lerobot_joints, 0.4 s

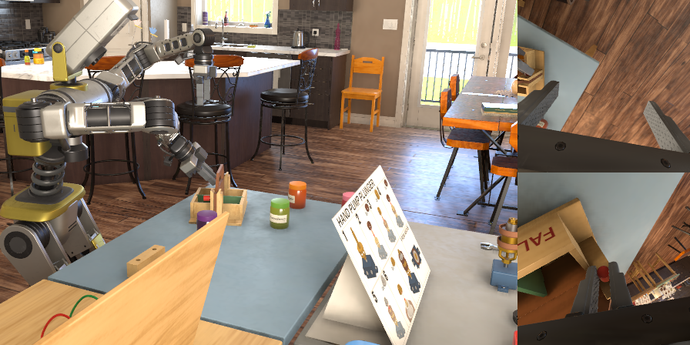R joints 94 -11 -112 94 -136 67 -51, 424 174 82, 63 29 -72, -4 94 34, 15. L joints -18 108 41 105 113 -106 28, 350 390 305, 0 0 -100, 0 100 0, 110. Torso joints 400. Base. Camera 744 -1573 629, -9 95 -28, 99 11 2
{"right_j1.pos": 93.7, "right_j2.pos": -10.8, "right_j3.pos": -112.0, "right_j4.pos": 94.5, "right_j5.pos": -135.7, "right_j6.pos": 66.7, "right_j7.pos": -51.4, "right_grip.pos": 13, "left_j1.pos": -18.0, "left_j2.pos": 108.1, "left_j3.pos": 40.9, "left_j4.pos": 105.2, "left_j5.pos": 113.1, "left_j6.pos": -105.5, "left_j7.pos": 27.6, "left_grip.pos": 100, "t1.pos": 399.6, "forward.pos": 0.0, "left.pos": 0.0, "turn_left.pos": 0.0}

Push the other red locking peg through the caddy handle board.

{"right_j1.pos": 93.7, "right_j2.pos": -10.9, "right_j3.pos": -112.2, "right_j4.pos": 94.6, "right_j5.pos": -136.3, "right_j6.pos": 67.0, "right_j7.pos": -51.1, "right_grip.pos": 25, "left_j1.pos": -18.0, "left_j2.pos": 108.1, "left_j3.pos": 40.9, "left_j4.pos": 105.1, "left_j5.pos": 113.1, "left_j6.pos": -105.5, "left_j7.pos": 27.6, "left_grip.pos": 100, "t1.pos": 399.6, "forward.pos": -0.2, "left.pos": 0.0, "turn_left.pos": 0.0}
